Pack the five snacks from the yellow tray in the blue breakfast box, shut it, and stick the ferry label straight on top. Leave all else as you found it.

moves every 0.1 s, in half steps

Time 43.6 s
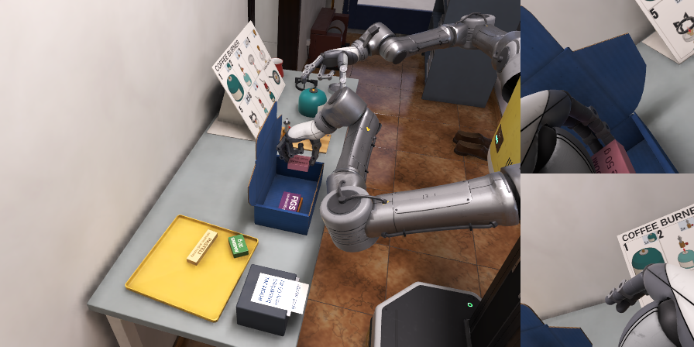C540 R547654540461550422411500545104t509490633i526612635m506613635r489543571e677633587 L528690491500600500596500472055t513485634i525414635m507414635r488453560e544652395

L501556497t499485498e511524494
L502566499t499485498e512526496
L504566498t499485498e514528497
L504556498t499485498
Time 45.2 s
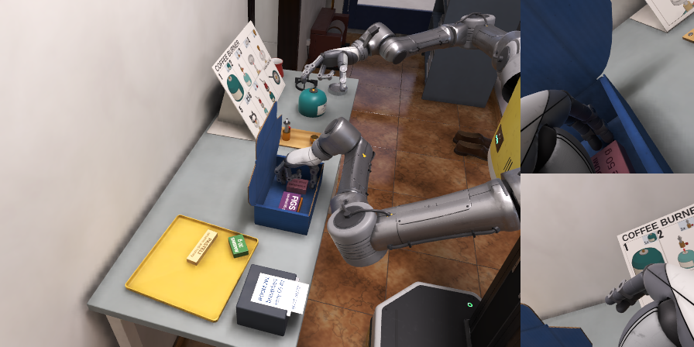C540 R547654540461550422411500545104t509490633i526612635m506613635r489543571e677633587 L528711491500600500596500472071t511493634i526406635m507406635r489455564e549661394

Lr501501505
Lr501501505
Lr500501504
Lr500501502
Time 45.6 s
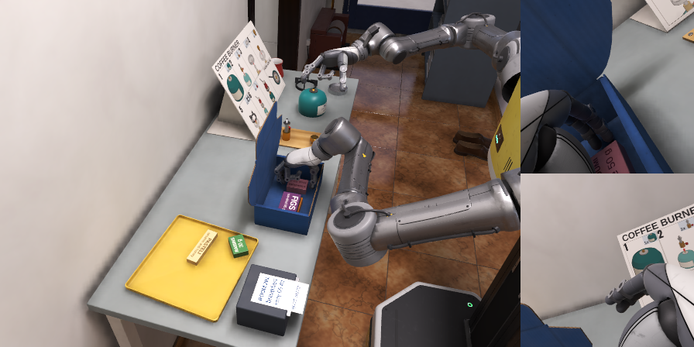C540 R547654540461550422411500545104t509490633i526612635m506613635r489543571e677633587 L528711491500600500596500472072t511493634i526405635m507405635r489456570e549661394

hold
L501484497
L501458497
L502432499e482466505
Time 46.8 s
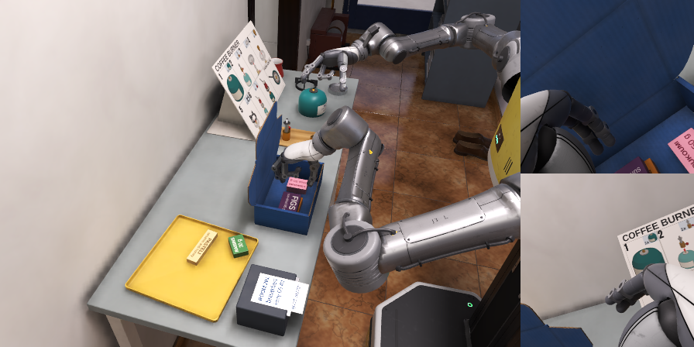C540 R547653540461550422411500545104t509490633i526612635m506613635r489543571e677633587 L523689466500600501596500472057t512486634i526413635m507413635r489457571e543651369

L483504385t500494500i500504500m500503500r500500499e518492387
L475504387500496500500t500500499i500501500m499500500r500500501e523488391
L464506391500490500500t500499500i500499500m500499500r500500501e525486406
L448510408499482498500t500501500e521488433
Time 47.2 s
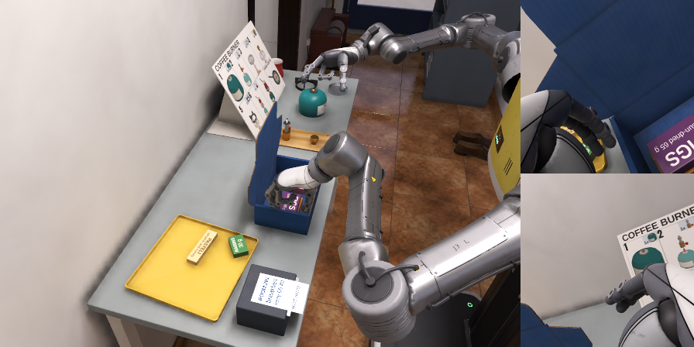C540 R548654540461550422411500545104t509490633i526612635m506613635r489543571e677633587 L518690442500600501597500475054t513484634i526415635m506414635r489457572e548649346

L431516432499472498500e511496469
L423518456498464501500e499502503
L425518476498460501500
L426516487499460503500
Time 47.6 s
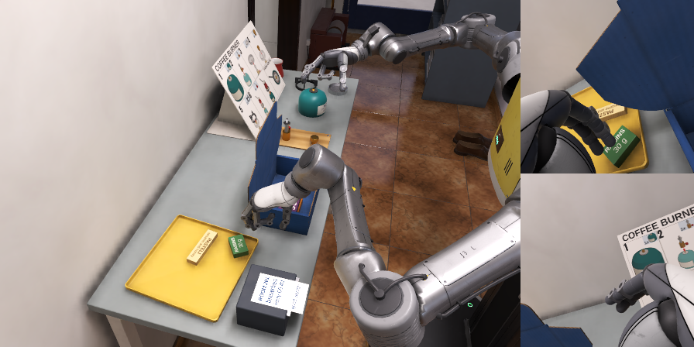C540 R547653540461550422411500545104t509490633i526612635m506613635r489543571e677633587 L502694431501600500600499499055t513485634i526414635m507413635r489457572e549649344

L425518489499460503500
L429516489501462502500
L440512493501468502500
L459508494499478503500
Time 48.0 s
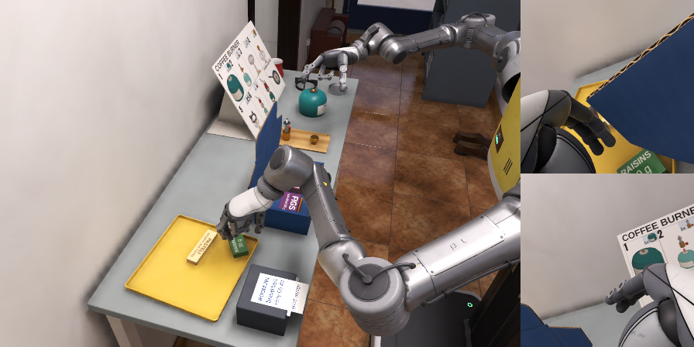C540 R547654540461550422411500545104t509490633i526612635m506613635r489543571e677633587 L487698429501600501597499526055t513485634i526414635m507413635r489457572e547651353

L481502498
hold
L502498499
hold
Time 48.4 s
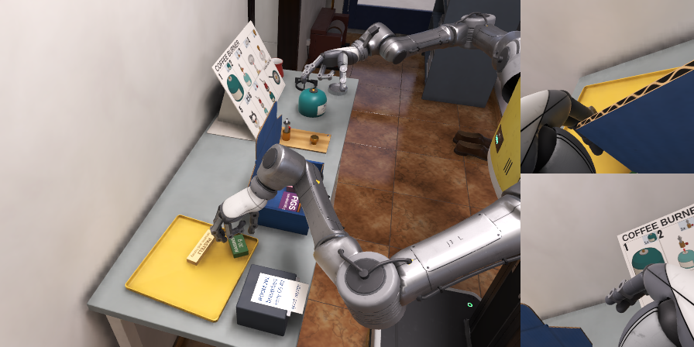C540 R547654540461550422411500545104t509490633i526612635m506613635r489543571e677633587 L484698429500600500595500530055t513485634i526414635m507413635r489457572e546652355

L501512497500498500500e498500505
L502532499e503508505
L502544499
L501546497
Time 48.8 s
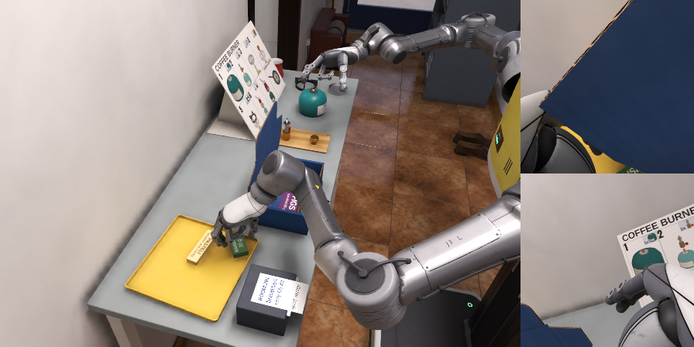C540 R547654540461550422411500545104t509490633i526612635m506613635r489543571e677633587 L484704429500600500595500531055t513485634i526414635m507413635r489457572e547653355

L502542499t501496500i500503500m500503500
L502534499t500497500i500501500m500501500r500500499
L504524498t500493500i500503500m500503500r500500498
L503510496t500498500r500500499
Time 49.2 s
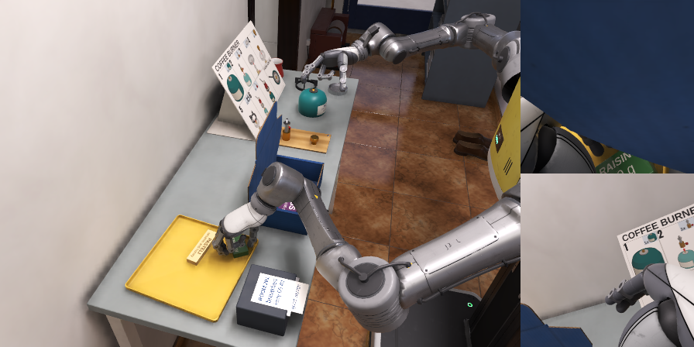C540 R547654540461550422411500545104t509490633i526612635m506613635r489543571e677633587 L484712429500600500595500531049t513481634i526416635m507415635r489457571e549657356

Lt500498500i500502500
L501498497t500492499i500505499m500505499r500500499
Lt501489498i499506499m500506499r500500497
Lt500500501i500502500m500502500r500500501
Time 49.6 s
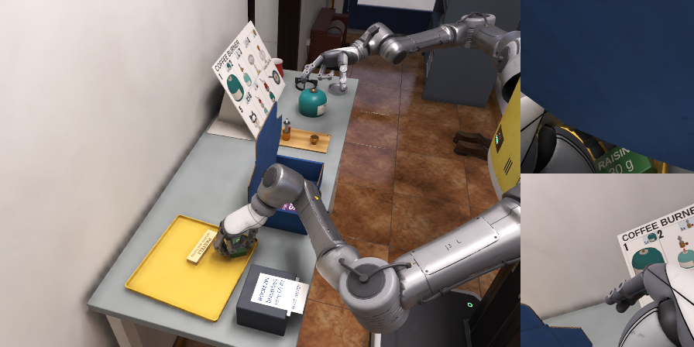C540 R547654540461550422411500545104t509490633i526612635m506613635r489543571e677633587 L484712429500600500595500531038t515474633i525421635m507420635r489456569e549658356

Lt499502501i500499501m500499501
Lt500496499i500501500m500502500r500500501
Lt501488498i500505500m500506499r500500497
Lt501486497i499507499m500508498
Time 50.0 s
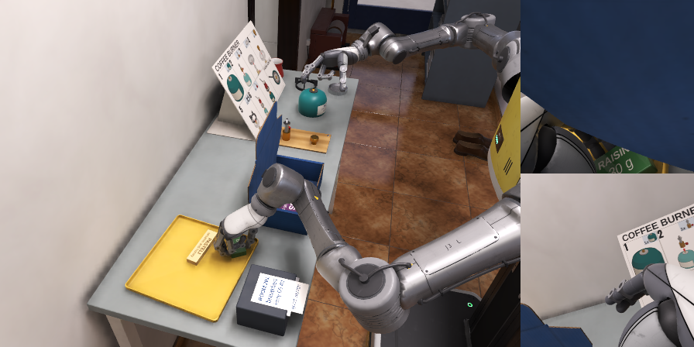C540 R547654540461550422411500545104t509490633i526612635m506613635r489543571e677633587 L484712429500600500595500531037t515474634i525421635m507420635r489457570e549658356

Lt501488497i499507499r500500497
Lt501487497i499508498m499508498r500500497
Lt501487497r500500497
Lt501487497i500507499r500499497
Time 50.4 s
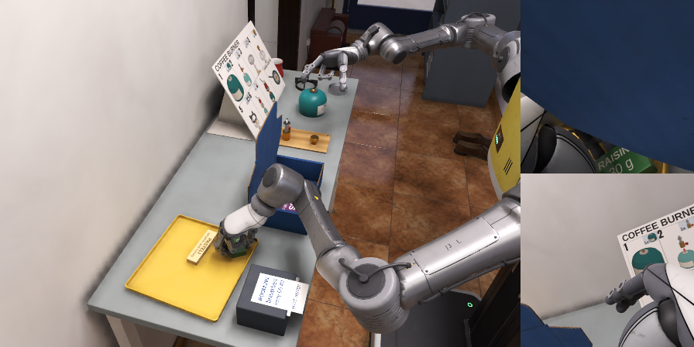C540 R547654540461550422411500545104t509490633i526612635m506613635r489543571e677633587 L484712429500600500595500531035t515473634i525422635m507422635r489457565e549658356

Lt501487497m500507498r500499497
L502484499t500487497r500499497
L502458499t500487497
L512436498500506500500t500487497r500499498e489470488
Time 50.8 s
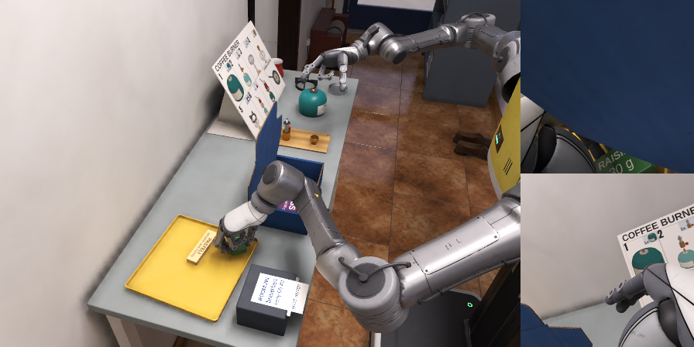C540 R547654540461550422411500545104t509490633i526612635m506613635r489543571e677633587 L484708429500600500595500531035t515473634i526422635m507422635r489455562e548656356

L534430500500516500500t500487497e491466473
L554440504500526500500t500487497r500498499e499472462
L568458505500534500500t500487497
L576470508499538498500t500487497
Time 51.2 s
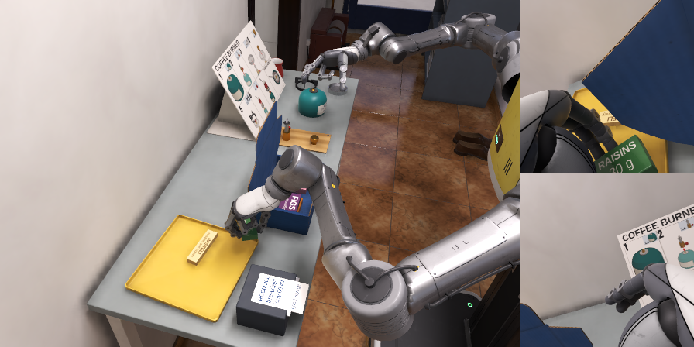C540 R547653540461550422411500545104t509490633i526612635m506613635r489543571e677633587 L494696430499600500599501514035t515473634i526422635m507422635r489453560e548651348

L579476509501540497500t500487497
L581476517501540497500t500487497
L582476527499540498500t500487497e501486484
L575480549499534498500t500487497e491494514
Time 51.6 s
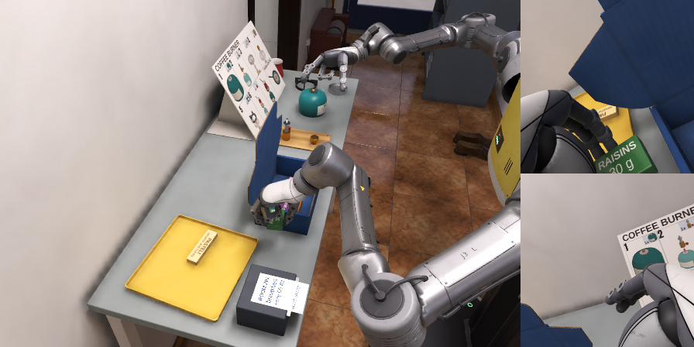C540 R547653540461550422411500545104t509490633i526612635m506613635r489543571e677633587 L511691434499600500599501485035t515473634i526422635m507422635r489453560e550648342

L564486575501526497500t500487497e481504550
L549492594501516497500t500487497e474510581
L532496605t500487497e474512601
L522498608t500487497
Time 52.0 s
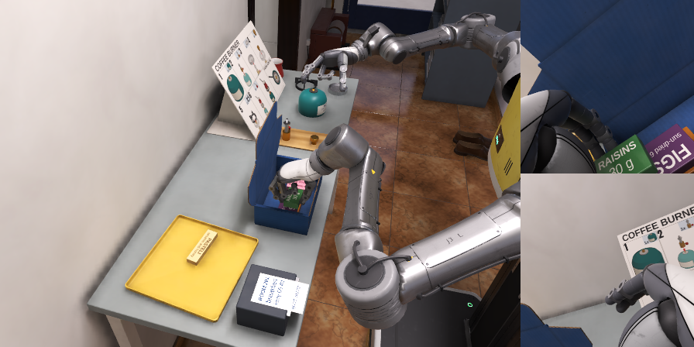C540 R547654540461550422411500545104t509490633i526612635m506613635r489543571e677633587 L521689453500600500596500472035t515473634i526422635m507422635r489453560e545650357

L521498606t500487497
L520498604t500487497
L520498600t500487497e497500603
L516500588t500487497e500494590
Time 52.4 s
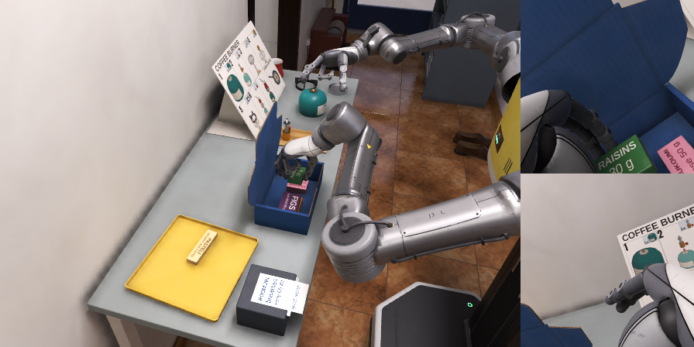C540 R547654540461550422411500545104t509490633i526612635m506613635r489543571e677633587 L525690476501600499596499473035t515473634i526422635m507422635r489453560e543652381

L514498571t500487497
L510498545t500487497
L505498518t500487497
Lt500487497
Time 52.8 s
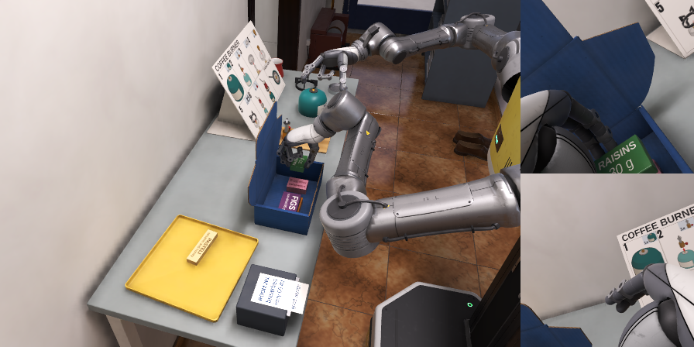C540 R547654540461550422411500545104t509490633i526612635m506613635r489543571e677634587 L527690488500600500596499473035t515473634i526422635m507422635r489453560e544651392

Lt500487497
Lt500487497
L501508497t500487497
L501528497t500487497
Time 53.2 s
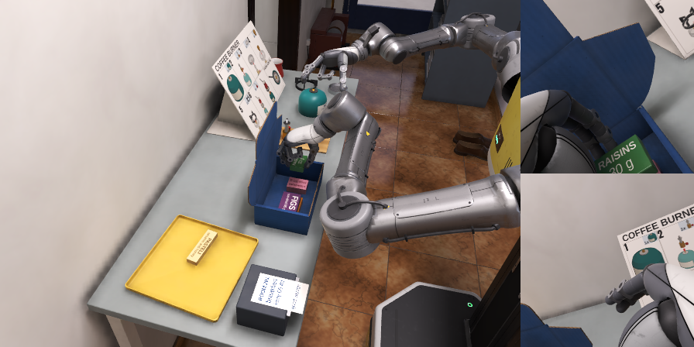C540 R547653540461550422411500545104t509490633i526612635m506613635r489543571e677633587 L527690488500600500596500472035t515473634i526422635m507422635r489453560e544652392

L501544497500502500500t500487497
L503552496t500487497
L502548495t500487497
L503540496t500487497e508516498
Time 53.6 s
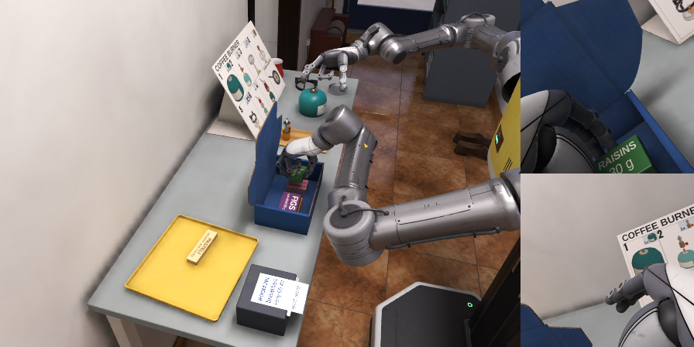C540 R547654540461550422411500545104t509490633i526612635m506613635r489543571e677633587 L527701487500600499596499472035t515473634i526422635m507422635r489453560e546657391

L501530497t500487497e504510500
L501522497t500487497e504508500
L502514499t500493499i499503499m500503499
Lt500499500i500501500m500501500
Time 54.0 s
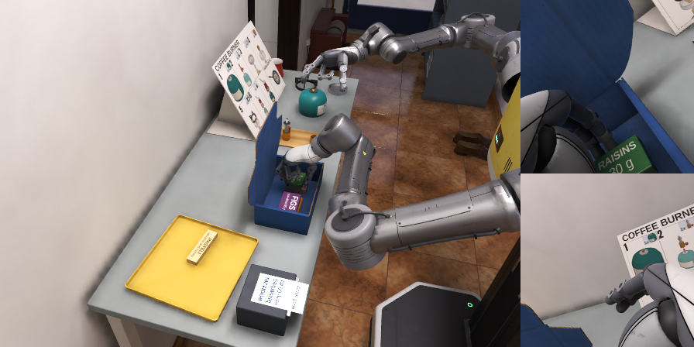C540 R547653540461550422411500545104t509490633i526612635m506613635r489543571e677633587 L527706487500600500596500472036t515474634i526422635m507421635r489453560e547659390

Lt500501500i500499500m500499500
hold
Lt500500499i500499500m500499500
Lt500501500i500499500m500499500
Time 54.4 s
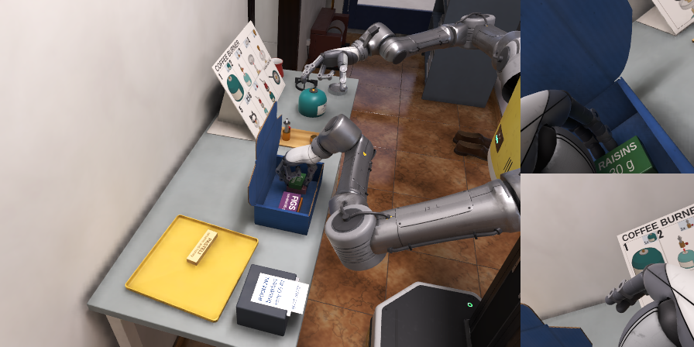C540 R547654540461550422411500545104t509490633i526612635m506613635r489543571e677633587 L527707487500600500596500472039t514475634i526421635m507420635r489453560e547659390

Lt499505500i500495500m500495500
Lt499507500i500495500m500494500r500502505
Lm500496500
Lm500499500r500501506
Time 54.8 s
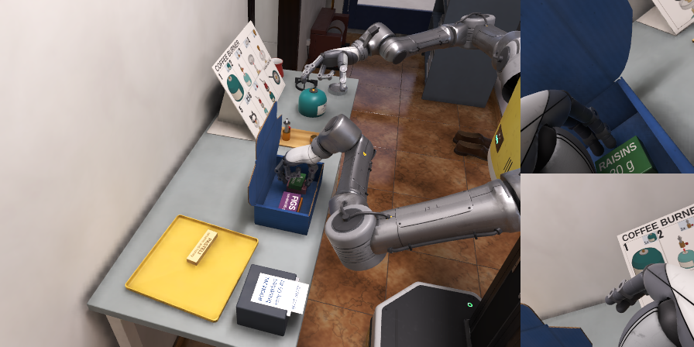C540 R547654540461550422411500545104t509490633i526612635m506613635r489543571e677633587 L527707487500600500596500472051t513482634i526416635m507414635r489455564e547659390

Lm500501500r500501506
hold
Lr500501503
hold
hold
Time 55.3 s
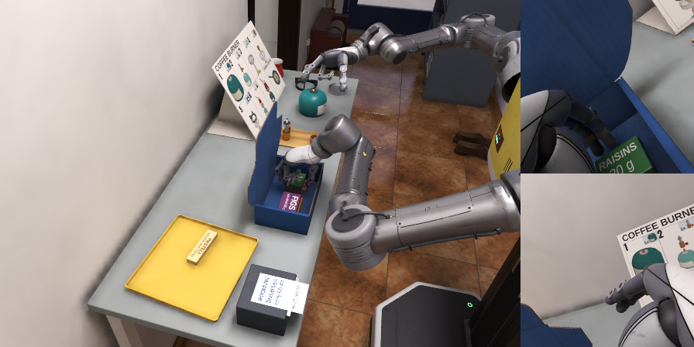C540 R547654540461550422411500545104t509490633i526612635m506613635r489543571e677633587 L527707487500600500596500472051t513483634i526416635m507415635r489456571e547659390

L501472497r500500501
L501444497
L501422493
L499420480t500499500i500502500m500502500e480460492
